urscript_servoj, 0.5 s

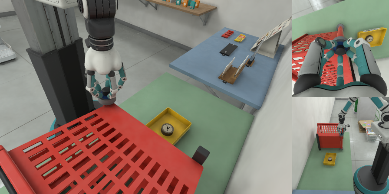R joints 33 39 108 0 32 -43, 484 -273 309, 0 0 -100, 99 17 0, 38, tips 0 -27 147, 25 -8 146, 16 22 146, -16 22 146, -26 -8 146. Torso joints 889. Base. Camera 758 -585 658, -29 68 -67, 88 47 9
servoj([0.5746, 0.6888, 1.8923, 0.0044, 0.5579, -0.7465])
rq_move(193)
set_thumb([0.000, -0.027, 0.147])
set_index([0.025, -0.008, 0.146])
set_middle([0.016, 0.022, 0.146])
set_ring([-0.016, 0.022, 0.146])
set_little([-0.026, -0.008, 0.146])
set_torso([0.889])
set_base([0.000, 0.000, 0.0000])

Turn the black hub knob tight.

servoj([0.5704, 0.6877, 1.8929, -0.0086, 0.5576, -1.7697])
set_middle([0.016, 0.022, 0.147])
set_ring([-0.016, 0.021, 0.147])
set_base([0.000, 0.000, 0.0001])
